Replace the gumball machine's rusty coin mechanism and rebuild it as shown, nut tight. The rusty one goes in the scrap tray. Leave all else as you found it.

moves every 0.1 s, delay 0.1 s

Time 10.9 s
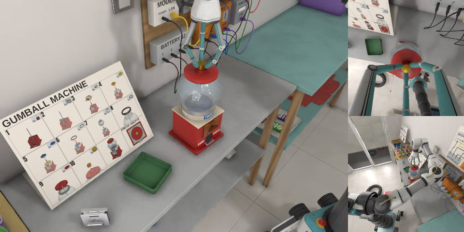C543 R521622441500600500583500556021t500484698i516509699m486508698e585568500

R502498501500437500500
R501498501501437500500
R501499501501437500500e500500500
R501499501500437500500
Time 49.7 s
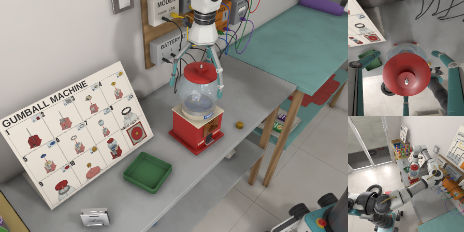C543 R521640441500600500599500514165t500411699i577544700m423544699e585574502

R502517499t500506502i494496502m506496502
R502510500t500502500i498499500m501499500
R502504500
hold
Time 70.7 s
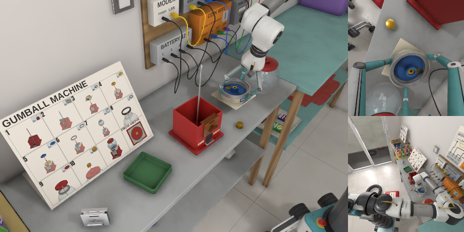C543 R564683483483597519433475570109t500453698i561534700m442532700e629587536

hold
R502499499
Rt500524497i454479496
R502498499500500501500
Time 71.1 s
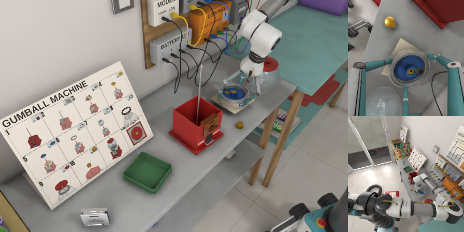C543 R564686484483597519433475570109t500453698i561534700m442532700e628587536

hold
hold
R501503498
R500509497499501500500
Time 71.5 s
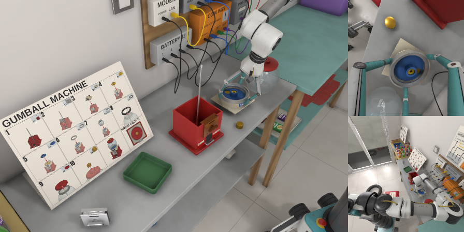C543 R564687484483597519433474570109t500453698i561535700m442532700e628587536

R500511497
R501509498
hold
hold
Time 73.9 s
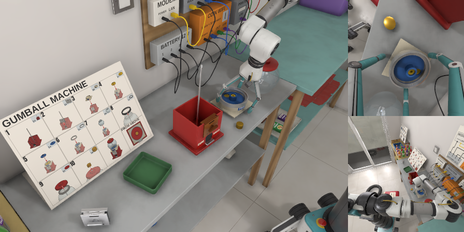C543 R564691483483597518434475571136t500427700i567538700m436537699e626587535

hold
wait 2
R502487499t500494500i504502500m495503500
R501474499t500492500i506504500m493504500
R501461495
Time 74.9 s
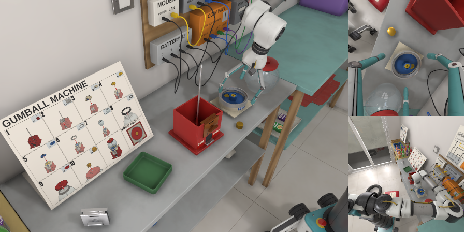C543 R563674477483597518434475571131t500428700i562536700m437536699e627586536

R493472450500500499500t500512500i490494500m511494500
R493477448499500499500t500512500i490494500m511494500
R491481447t500512500i490494500m511494500
R487484447t500512500i490494500m511494500
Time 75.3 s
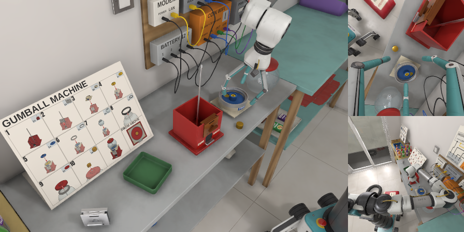C543 R560664457484597517434477571097t500446700i548528700m452527699e607584524

R482485448499500499500t500512500i490494500m511494500
R477485450t500512500i490494500m510494500
R474485452t500512500i490494500m510494500
R471485453499500500500t500512500i490494500m510494500
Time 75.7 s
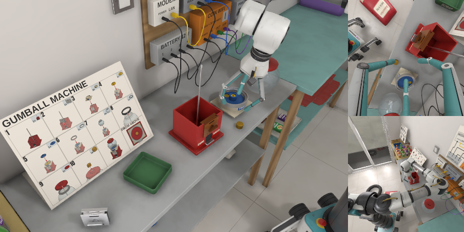C543 R552659439485598517433478571066t500462700i535520700m466520699e591582510

R470487455t500505500i489494500m510494500
R468490465499500500500t500505500i495497500m504497500
R468495478499500500500t500504500i495497500m504498500
R470501498t500509498i492495498m509495498
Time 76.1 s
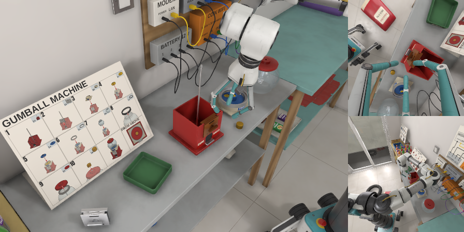C543 R541656426486598516433479571048t500470700i526515700m474515700e583581499

R474506512t500502500i498499500m502499500
R479507519
R483507519t500497501
R490504513
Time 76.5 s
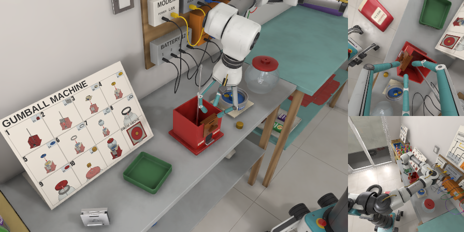C543 R531658430486598515433480572041t500473700i524514700m477513699e582583498

hold
hold
hold
R502510499
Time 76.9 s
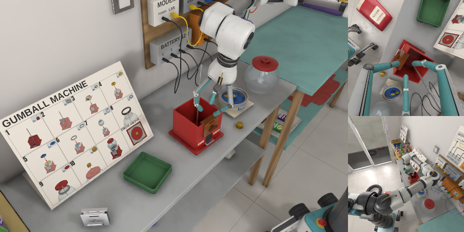C543 R530659432486598515433479572042t500472700i524514700m476513699e582583498

R502520499
R502525499
R502522499500500501500
R502519499
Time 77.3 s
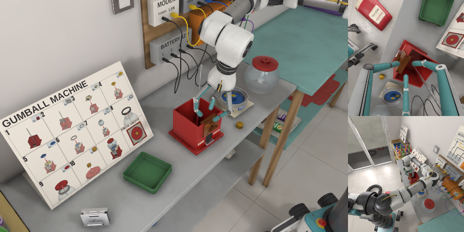C543 R530667432486598515433479572042t500472700i524514700m476513699e582586498

R502516499
R501510500
R501504499
hold
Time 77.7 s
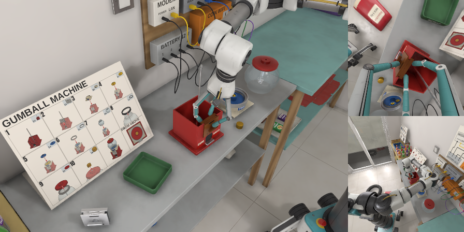C543 R530672432485598515433479572042t500472700i524514700m476513699e582588498

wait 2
Rt500503500i497499500m502499500
Rt500505500i495497500m504498500
Rt500505500
Rt500505500i496497500m504498500
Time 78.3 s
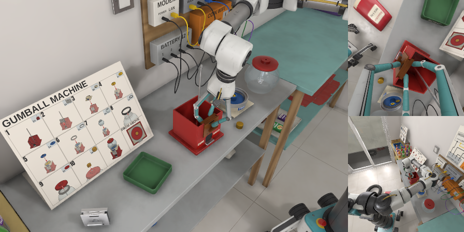C543 R530672431485598515433479572033t500477700i520511700m480512699e582588498

Rt500505500i496497500m504498500
Rt500501500i495497500m504497500
Ri495497500m504497500
R501499500i495496500m504497500
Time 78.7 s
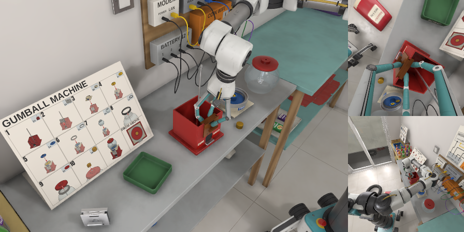C543 R530672431485598515433479572028t500477700i516510700m484510700e582588498

Rt500501499i495496499m505497499
Ri494496499m505496499
Ri494496499
Rt500501500i495496499m504496500
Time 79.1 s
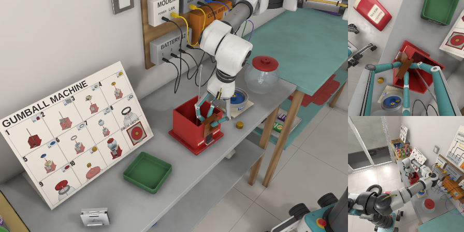C543 R530672432485598515433479572023t500476700i512508700m487509700e582588498

Ri495495499
Rt500501500i495495499m505496500
Ri495495499m505496499
Ri495494499m506495499
Ri494494499m506495499
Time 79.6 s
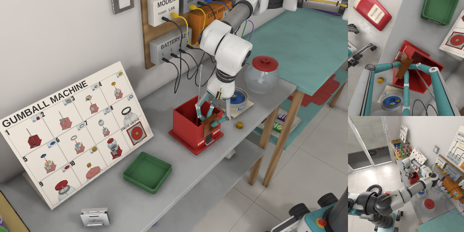C543 R530672432485598515433479572019t500476700i508507701m490508701e582588498

hold
Rt500502499i497495498m503496498
Rt500510497i488490494m511491494
Rt500518494i479485488m520485489
Rt500523493i473481485m526482486
Rt500522493
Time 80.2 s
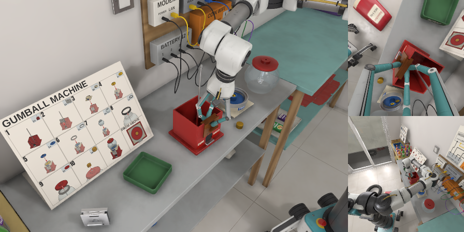C543 R530672432485598515433479572013t500477699i504506700m495506699e582588498

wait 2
R502492498
R502486498
R502478498
R502471498
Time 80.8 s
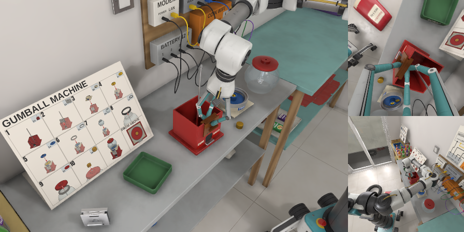C543 R530671432486598515433479572012t500478699i504506700m496506699e582587498

R502466498
R502464498
R503463498
R504464497
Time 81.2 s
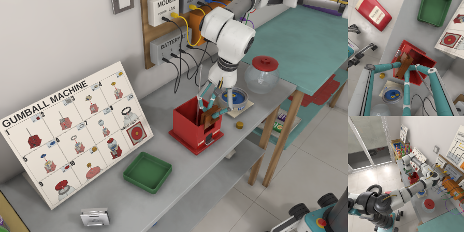C543 R530661431485598515433479572012t500477699i503506700m496506699e583584499

R511469490
R518477481
R521484477e495493492
R519490480e495495491
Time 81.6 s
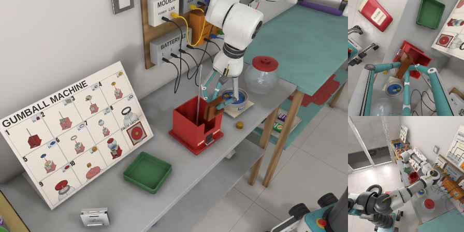C543 R533650429485598515433479571012t500477699i503506700m496506699e582581497

R513494488e498498497
Re500499500
R502498498
hold
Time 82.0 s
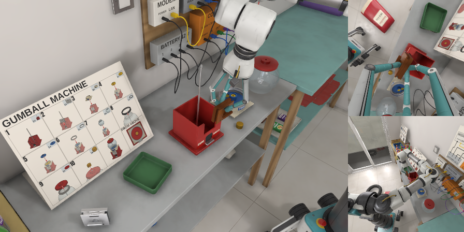C543 R538648423485598515433479571012t500477699i503506700m496506699e581579495

hold
B500500501
B504496508
B510489522
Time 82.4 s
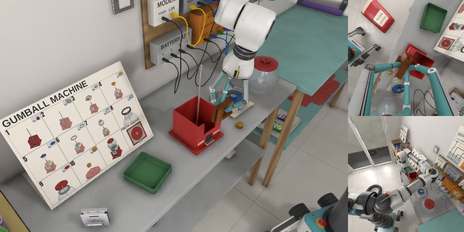C543 R537648423485598515433479571012t500477699i503506700m496506699e579579494

B518480537
B524473550
B529469560
B533466567
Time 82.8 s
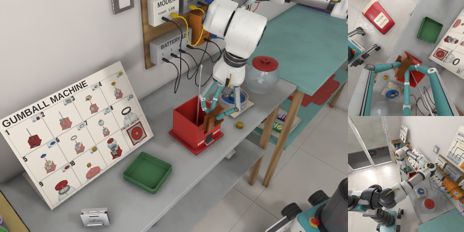C543 R527648412484598514426479564012t500477699i503506700m496506699e562579488

B535465570
B535466570
B533468566
B529472558
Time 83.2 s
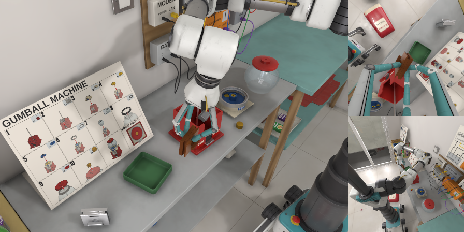C543 R508648388482598510415479548012t500477699i503506700m496506699e527579468

B523477547
B516483533
B508491518
hold
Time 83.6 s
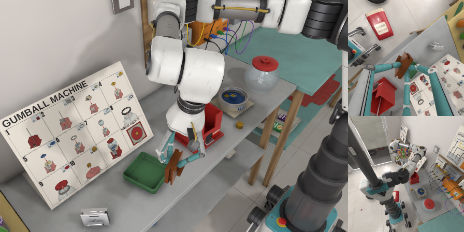C543 R498648366480598507408479534012t500477699i503506700m496506699e504579448

hold
hold
hold
hold
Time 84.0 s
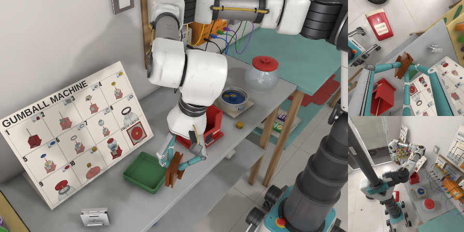C543 R499648365480598507408479533012t500477699i503506700m496506699e505579448

hold
hold
hold
hold
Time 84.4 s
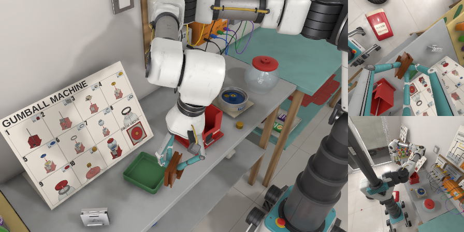C543 R499648366480598507408479534012t500477699i503506700m496506699e505579449

R496503509500506500500
R490508518499512500500
R484514526499518499500
R482516529499520499500
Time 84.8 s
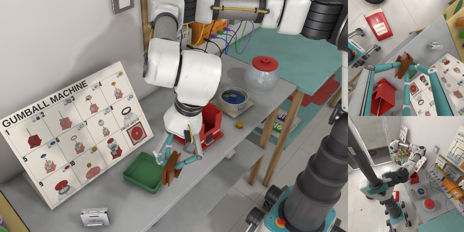C543 R497650368481598508411479540012t500477699i503506700m496506699e505580451

R482517531499522499500
R481517532499522499500
R481517532499522499500
R481517531499522500500
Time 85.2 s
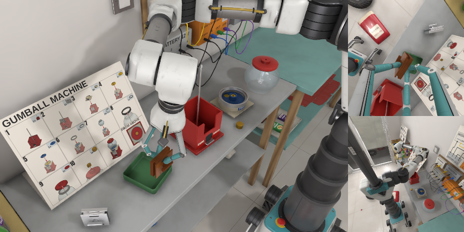C543 R489657381485598512426481565012t500477699i503506700m496506699e506584462

R481516531499522500500
R481517532499522500500
R482518530499520499500
R485521525499518499500
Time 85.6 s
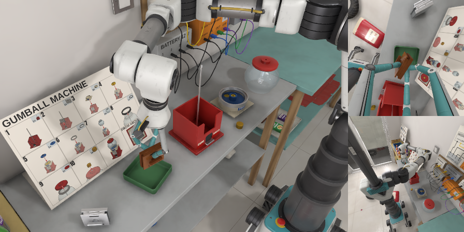C543 R482663391489598514444483581012t500477699i503506700m496506699e508586468

R491523516500512500500
R496523508
R500515502
hold
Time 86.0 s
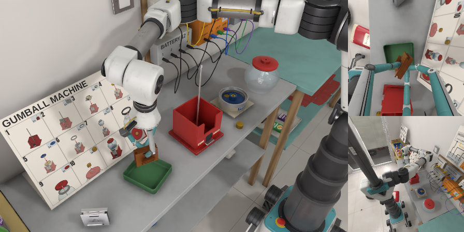C543 R478672398492599515458483589012t500477699i503506700m496506699e509588472

hold
hold
R502507500499500500500
R501517500e500502500
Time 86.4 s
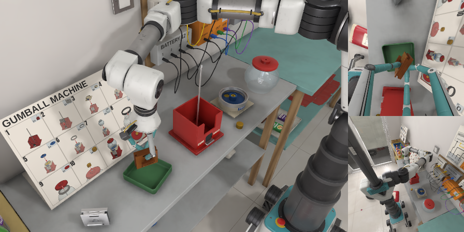C543 R478675398492599515458483589012t500477699i503506700m496506699e509589472

R501524501498500500500
R501524500
R502520500
R502514500
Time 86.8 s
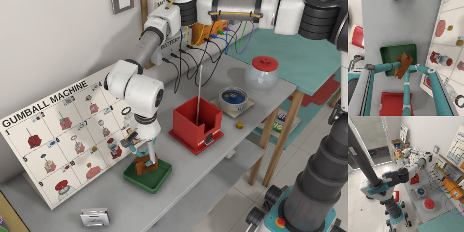C543 R478684398492599513458485590012t500477699i503506700m496506699e509590471

R502506500
R502501500
hold
hold
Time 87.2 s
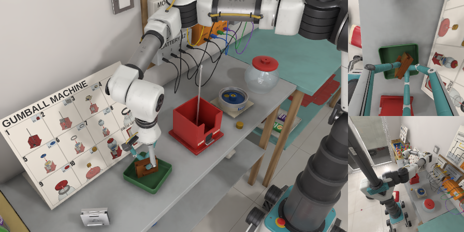C543 R478686398492599513458485590012t500477699i503506700m496506699e509591471

R502500500500500499500t500519494i479484488m520485489
Rt500511497i495493494m505493495
Rt500501500i512503499m488503499
Rt500498501i518507501m482507501
Rt500497501i520507502m481507502
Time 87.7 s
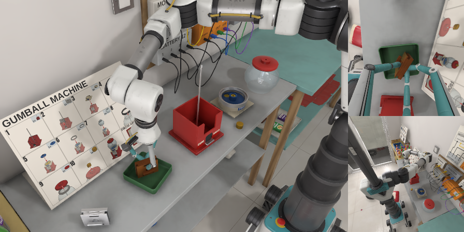C543 R478687398493599513458485590015t500477699i506507698m494507698e509592471

Ri513505501m488505501
Ri503501500m497501500
Ri498499500m501499500
Rm503499500
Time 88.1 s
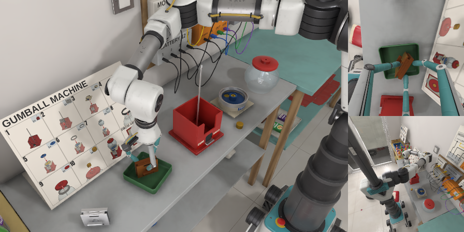C543 R478687398493599513458485590042t500474700i525514700m476514699e509592471

hold
hold
R501486500t500496500i502501500m498501500
R499474498500500501500
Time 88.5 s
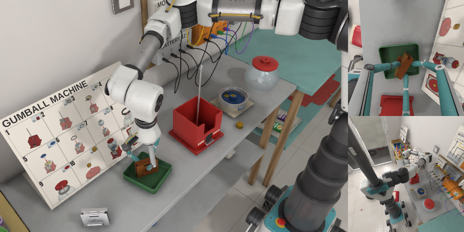C543 R478687398493599513458485590039t500474700i522513700m478513699e509592471

R492468486500503502500t500498500
R483472473500507504500
R473479459501510505500t500501500
R467485452501512507500
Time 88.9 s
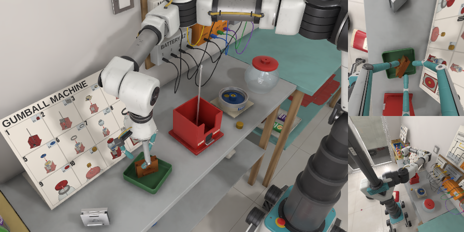C543 R473677392491599513463484592044t500471700i524514700m476514699e508590468

R466487448500512507500
R466489448500513508500
R465488448500513508500
R465489449500512508500
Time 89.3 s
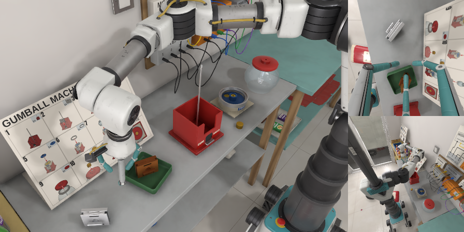C543 R458672371485597516482481597043t500472700i524514700m476514699e504589441

R467489451500512508500
R470493456500511508500
R480503469500507506500
R490514484
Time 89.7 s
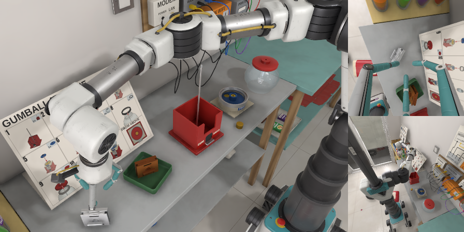C543 R447670355480596519497480598043t500472700i524514700m476514699e508589417

R497514496
hold
R501500501499500501500
hold
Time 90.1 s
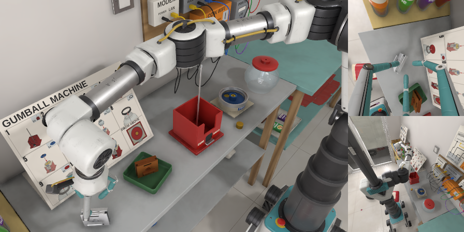C543 R446674354479596519497480598043t500472700i524514700m476514699e508591415

hold
R503509500
R504520500
R504525501501500501500
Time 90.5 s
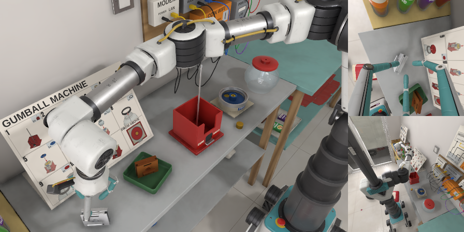C543 R446676354479596519498480598043t500472700i524514700m476514699e508591416

R502522500
R502518500
R502516500
R502510500
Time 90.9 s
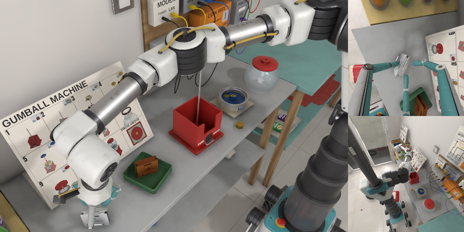C543 R446685354478596520498479598043t500472700i524514700m476514699e509596414

hold
hold
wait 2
Rt500505500i495497500m504497500
hold
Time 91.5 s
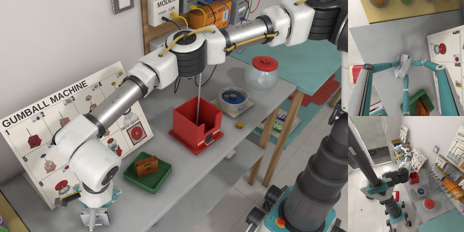C543 R446687354478596519498480598043t500472700i524514700m476514699e510597414

Rt500505500i495497500m504498500
Rt500505500i495497500m504498500
Rt500505500i495497500m504498500
Rt500500499i495497500m504498500
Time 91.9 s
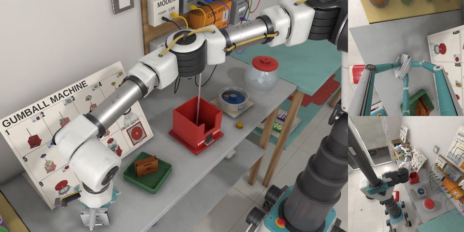C543 R446687354478596519498480598031t500478700i519511700m481511699e510597414

Rt500500499i494496499m504497500
Ri494496499m504497500
Rt500500501i494496499m504497500
Rm505497500
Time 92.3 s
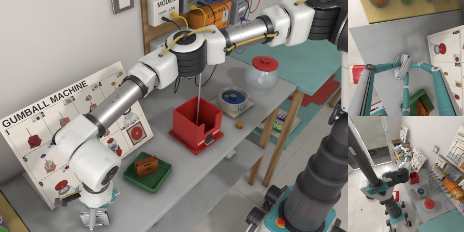C543 R446687354478596519498480598025t500476699i513509700m486509700e510597414

Rt500501500i495496500m505496500
Ri500498500m505496500
Rm506496499
Ri501499499m506495499
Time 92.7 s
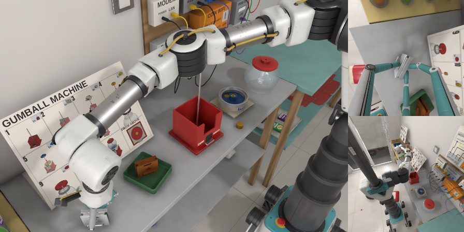C543 R446687354478596519498480598020t500475700i509507700m490507701e510597414

Rm506495499
Rm506495499
Rt500510497i491494496m509493495
Rt500518494i481489492m518488490
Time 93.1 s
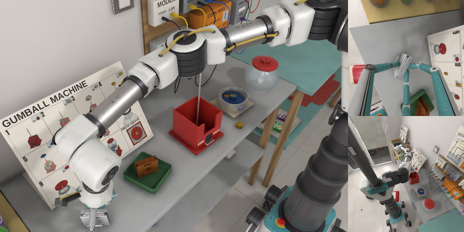C543 R446687354478596519498480598018t500474700i510507699m494506701e510597414

Rt500524492i475485488m524483486
R502498501i479485489m522483487
Ri480485490m521482487
hold
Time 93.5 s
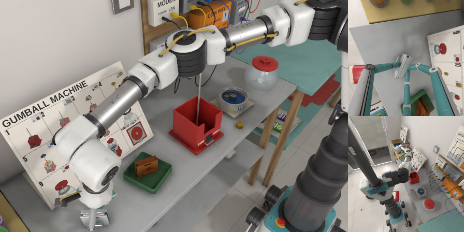C543 R446687354478596519498480598012t500477699i506505698m498505699e510597414

hold
hold
hold
R502497501i481484490m520481488
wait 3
R502487500
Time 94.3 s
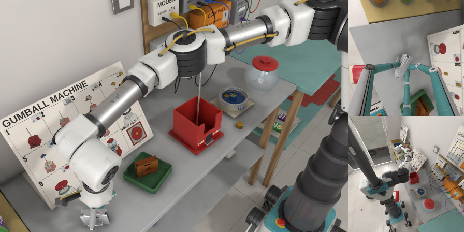C543 R446687354478596519498480598012t500476699i505505698m497505699e509597414

R505477501500499500500
R512471503499494500500
R522471506499487499500i482484490m519480488e491484531
R529473509499482499500e491484540
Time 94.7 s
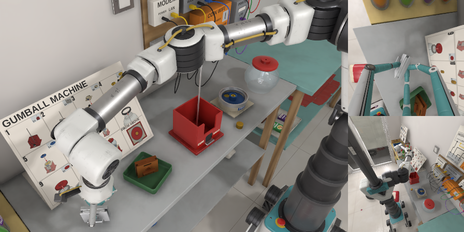C543 R448682354477596519496480598012t500476699i505505698m497505699e508594417

R533475509499480499500e492486539
R534477509499479499500
R534477509499479498500
R534477509499479498500
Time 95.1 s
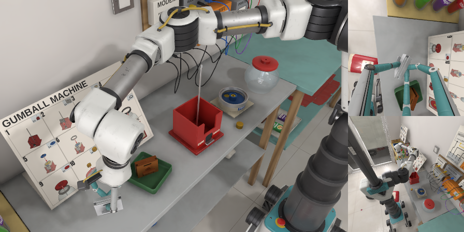C543 R458673357474596511472481594012t500476699i506504698m497504699e505588432

R534476509498479498500
R534477509498479498500i482484490m518480488
R533477509499480499500
R533477509499480499500
